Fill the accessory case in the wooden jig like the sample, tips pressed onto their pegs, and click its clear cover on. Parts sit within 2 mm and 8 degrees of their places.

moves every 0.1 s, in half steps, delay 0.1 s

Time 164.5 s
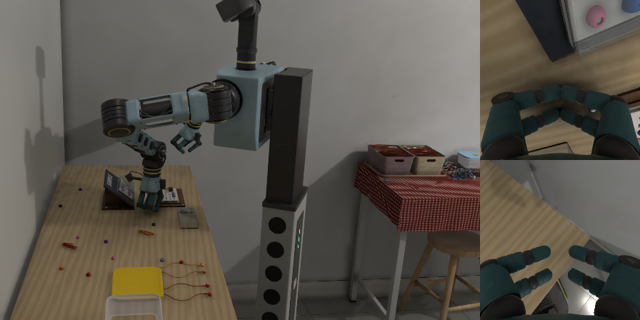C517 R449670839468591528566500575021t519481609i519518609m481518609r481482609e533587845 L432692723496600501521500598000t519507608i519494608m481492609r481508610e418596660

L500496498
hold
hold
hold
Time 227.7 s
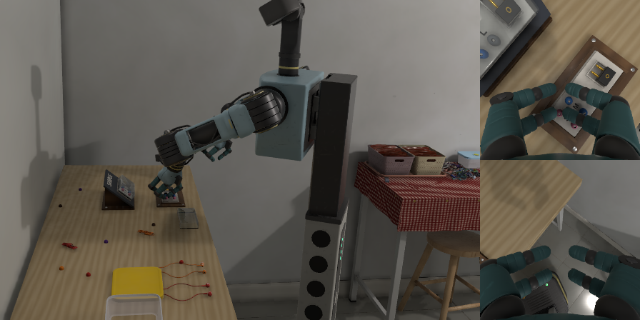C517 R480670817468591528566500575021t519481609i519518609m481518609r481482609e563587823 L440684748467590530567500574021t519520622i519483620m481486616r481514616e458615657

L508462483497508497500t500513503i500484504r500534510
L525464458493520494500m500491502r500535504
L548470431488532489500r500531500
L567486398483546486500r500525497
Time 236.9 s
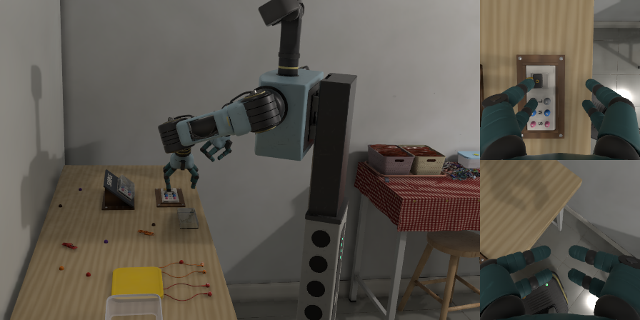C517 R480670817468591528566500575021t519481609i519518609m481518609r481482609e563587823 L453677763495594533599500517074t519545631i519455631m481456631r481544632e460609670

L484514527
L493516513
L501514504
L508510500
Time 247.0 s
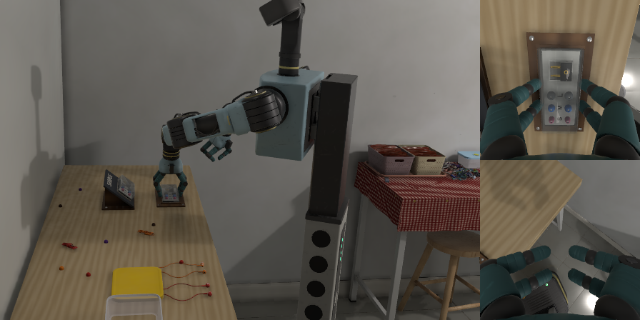C517 R480670817468591528566500575021t519481609i519518609m481518609r481482609e563587823 L446684756498599512598500518053t519535631i519466631m481465631r481535631e464608678

L501500496t500499500i500499500m500499500r500499500
Lt500502500i500498500m500498500r500502500
Lt500504500i500496500m500496500r500504500
Lt500509500i500491500m500491500r500509500
L503496497t500510500i500491500m500491500r500510500
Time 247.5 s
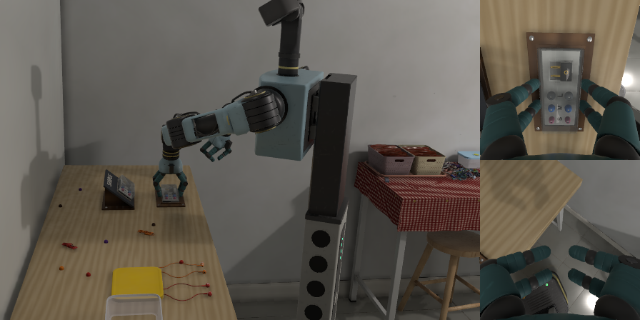C517 R480670817468591528566500575021t519481609i519518609m481518609r481482609e563587823 L445684756498599512598500518058t519537631i519463631m481463631r481537631e464608678

L503482497t500506500i500494500m500494500r500506500
L501462496502500500500
L497436485506500501500t500499500
L492412470514500503500
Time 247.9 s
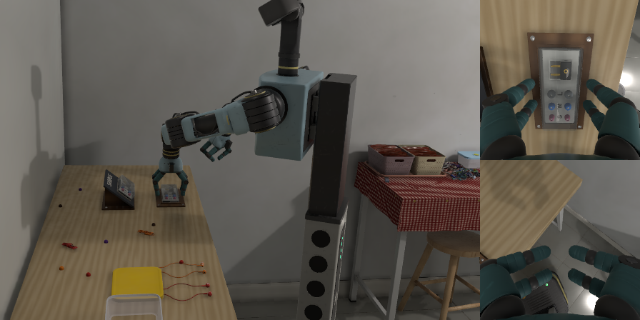C517 R480670817468591528566500575021t519481609i519518609m481518609r481482609e563587823 L446682756498599512598500518074t519546631i519456631m481455631r481545631e463607677

L481402437528500504500
L472404410538500506500
L475426409538500504500
L483454429528502504500
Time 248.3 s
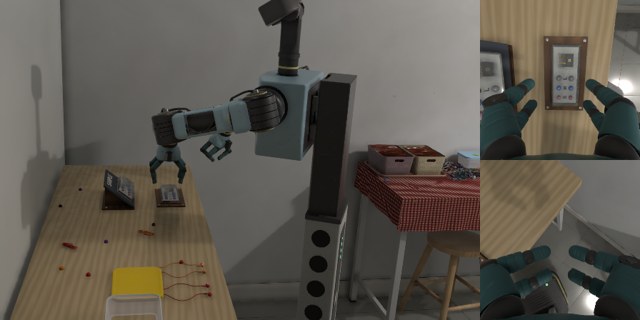C517 R480670817468591527566501575021t519481609i519518609m481518609r481482609e563587823 L443667749495597525598501518074t519545631i519455631m481455631r481545631e453602659

L492478461516502501500
hold
hold
hold
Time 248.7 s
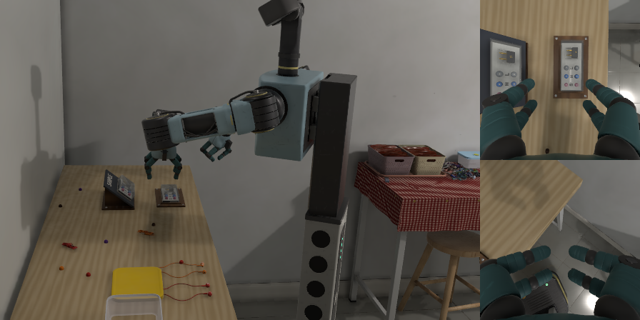C517 R480670817468591528566500575021t519481609i519518609m481518609r481482609e564587823 L441661740493593537598501517074t519545631i519455631m481455631r481545631e451601644

hold
hold
L501498496
hold
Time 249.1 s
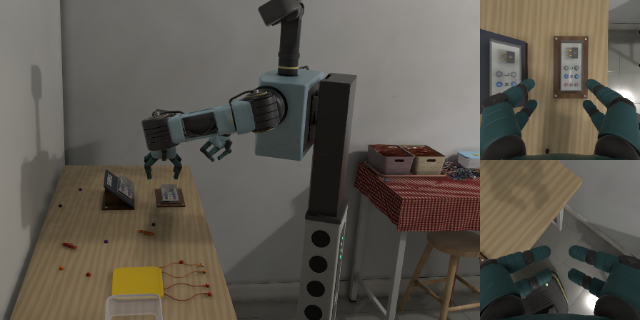C517 R480670817468591528566500575021t519481609i519518609m481518609r481482609e564587823 L441661740493593537598500517074t519545631i519455631m481455631r481545631e451601644

hold
hold
hold
hold
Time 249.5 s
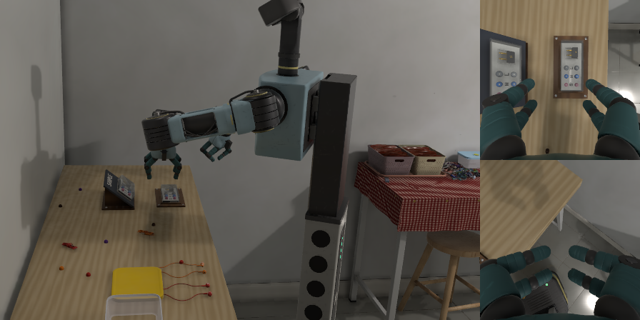C517 R480670817468591528566500575021t519481609i519518609m481518609r481482609e564587823 L440661740493593537598500517074t519545631i519455631m481455631r481545631e451601644

hold
hold
hold
hold
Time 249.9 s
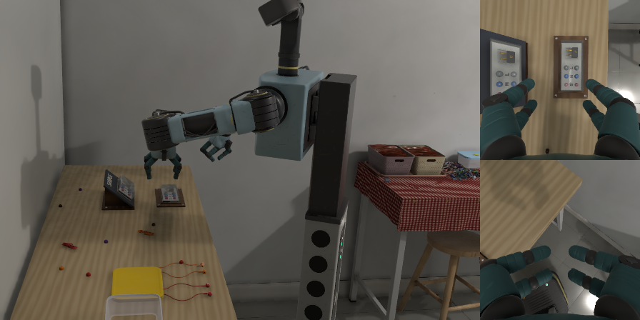C517 R480670817468591528566500575021t519481609i519518609m481518609r481482609e564587823 L440661740493593537598500517074t519545631i519455631m481455631r481545631e451601644

done
